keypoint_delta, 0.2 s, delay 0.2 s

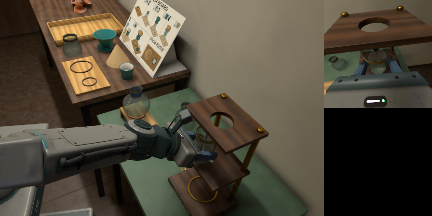R 142 533 447, 79 50 36, 42 -1 -91, 57. Base. Camera 1507, 3 67 74, 100 -5 0

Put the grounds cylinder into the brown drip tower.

R530507514504500491496500508 B500500500
